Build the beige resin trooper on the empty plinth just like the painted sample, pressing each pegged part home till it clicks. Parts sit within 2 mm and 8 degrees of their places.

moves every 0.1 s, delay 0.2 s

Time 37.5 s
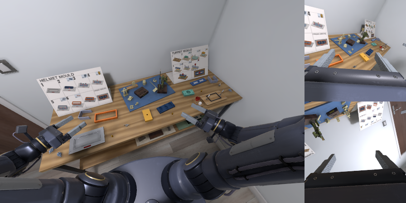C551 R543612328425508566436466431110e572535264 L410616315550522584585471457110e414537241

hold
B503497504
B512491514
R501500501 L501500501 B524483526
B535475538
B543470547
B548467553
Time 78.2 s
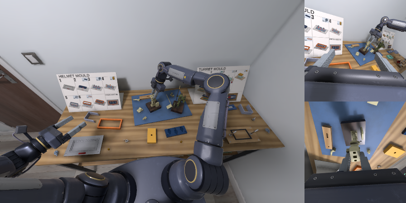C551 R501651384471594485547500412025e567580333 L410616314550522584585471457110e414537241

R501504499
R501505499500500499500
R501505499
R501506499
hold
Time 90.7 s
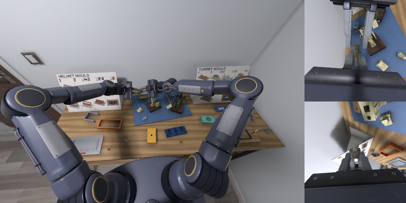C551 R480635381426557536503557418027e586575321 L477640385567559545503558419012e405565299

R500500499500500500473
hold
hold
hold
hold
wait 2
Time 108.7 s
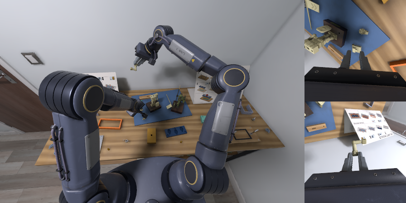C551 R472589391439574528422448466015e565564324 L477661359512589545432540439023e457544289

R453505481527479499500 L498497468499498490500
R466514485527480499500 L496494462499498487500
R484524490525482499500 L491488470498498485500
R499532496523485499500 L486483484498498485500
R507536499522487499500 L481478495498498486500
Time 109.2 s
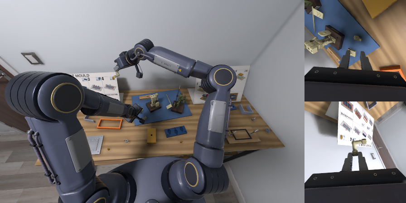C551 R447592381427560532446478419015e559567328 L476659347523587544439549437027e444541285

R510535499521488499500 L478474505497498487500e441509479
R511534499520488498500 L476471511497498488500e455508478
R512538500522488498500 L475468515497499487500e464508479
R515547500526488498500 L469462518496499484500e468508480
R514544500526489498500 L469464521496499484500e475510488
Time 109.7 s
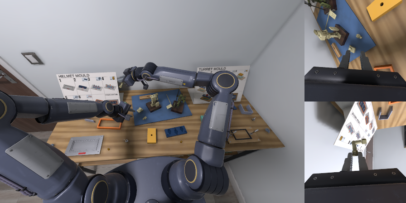C551 R449610380420548536468516407015e569576331 L466648346542580542456559432027e413544275

R510535496520490497500e509519505 L474473524496499485500
R507527496515493498500e520552513 L479481525495499487500
R507519500511496499500e520550510 L482486534494499486500
R505509501508498500500e511529504 L483491544494499485500
R502503499504499500500 L488498545494499486500
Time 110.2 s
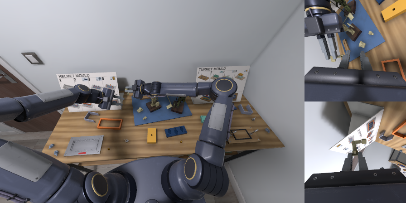C551 R455631380415537537487553416015e577589334 L452632358562569537474563427027e400549271

L495503539495499488500
R501500498501500500500 L503505527497500493500
L507506515499500497500
L508505506
R500498499 L506503502
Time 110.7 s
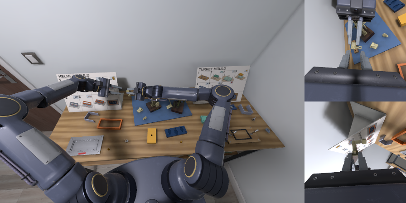C551 R457634380414534538489560420015e580598334 L447631378576557531488559420027e395564288

hold
hold
hold
hold
R501500499 L500499499500500499500
hold
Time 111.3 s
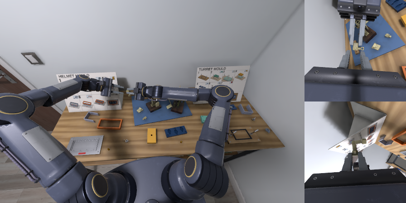C551 R456634380414534538489560421015e580598334 L449632380576557531488559420027e396566291

hold
hold
L503502500
L506504501500500501500
L511507503
L514508504
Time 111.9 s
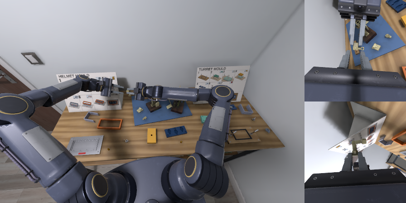C551 R457634380414534538489560421015e580598334 L449633380577556531489559420027e395566291

L512507504
L508505502
hold
L501500499
hold
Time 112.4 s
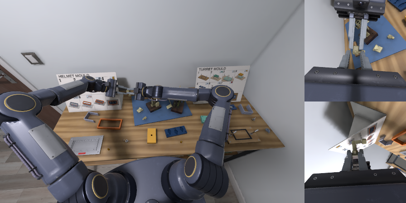C551 R457634380414534538489560421015e580598334 L454637382576557531488559420027e397568295

L500499499500499500473
hold
hold
hold
hold
hold
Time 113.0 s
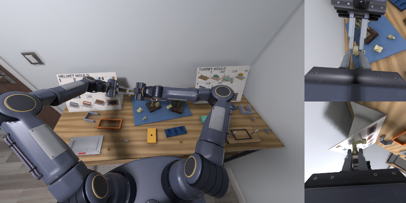C551 R457634380414534538489560421015e580598334 L455637383576557532489559420016e397568295

hold
hold
R501500498500500500511
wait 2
R500499499
R501498498
R504497497
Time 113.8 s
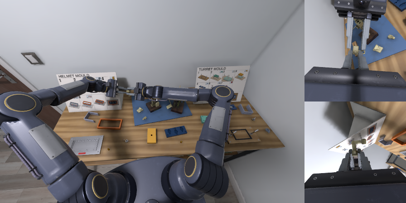C551 R457634380414534538489560421026e580598334 L455637383576557532489559420015e397568295

R510496495
R516495492500500499500
R523497488500501496500 L503499499499499501500
R530504484500502491500 L508500498495497502500
R537513481500503485500 L517500497490493504500
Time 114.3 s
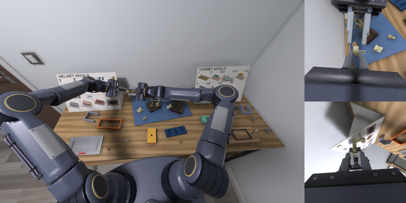C551 R461633378414535538489560421026e583595332 L455637383576557532489559420015e397568294

R543523477499505478500e505452474 L526501496484489506500
R548530474499506473500e497451473 L534501495479484508500
R549532473498505471500e491456476 L538502495477481510500
R550532473497504470500e488463480 L540502494477478511500
R550531473497504470500e487472485 L539502494478476511500
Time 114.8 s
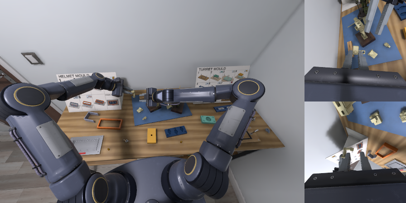C551 R481641368432559543502561421026e589575320 L465638381566570528499539408015e410560297

R548529474497504472500e487481491 L537505494480477511500
R544526475496503474500e488488497 L535509495482477511500
R533519481496502480500 L529513497487481510500
R521512488497501486500 L523516499492486507500
R510506493 L514514501496492504500
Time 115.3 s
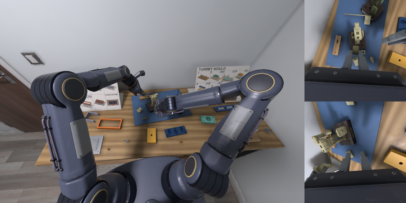C551 R507657355474586543525549417026e583561312 L485641379539590519534504406015e441552301

R502502497499500497500 L507508501498497501500
R500500498500500499500 L503504500
R499499499
L500500499
hold
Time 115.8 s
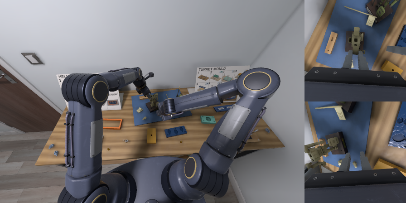C551 R513661352486590541530543415026e581560312 L492647380530594515547499412015e452556304

hold
hold
R499499499
hold
R498499499 L498499499
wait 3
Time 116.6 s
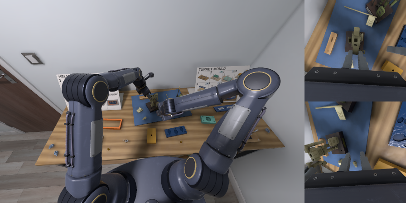C551 R512661352485590541530543415026e581560312 L492647380530594515547499412015e452556304

L501500499
L502500500
L503501501
L502502500500499501500
L501503500
R499499499 L500504499501500500500
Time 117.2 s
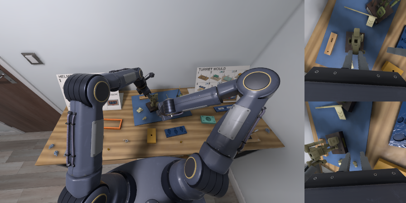C551 R512661352485590541530543415026e581560312 L493648380530594515547499412015e453556304

L499504499
L499502499
L500501499
hold
hold
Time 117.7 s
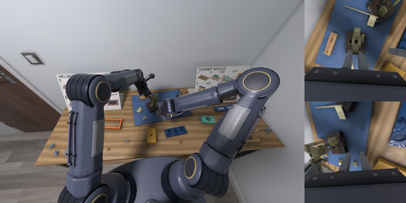C551 R512661352485590541530543415026e581560313 L493650380530594516547500412015e453557305

hold
L499501498
L499503498499500500500
L500504498499500501500
L500505498
hold
